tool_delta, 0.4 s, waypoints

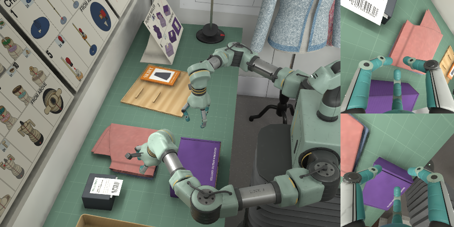R 96 1119 1213, 3 100 -1, 98 -3 -18, 63, tips 0 -47 147, 30 18 147, -31 18 147. L -131 1158 1011, -33 87 37, -64 -50 58, 28, tips 0 23 145, 18 -10 144, -19 -11 145. Base. Camera 1286, -2 67 75, 100 2 0

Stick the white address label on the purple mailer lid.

R526487497502501500472t500521500i491495500m510494500 L557485500482529465510t500504501i505497502m496498502 B500500500
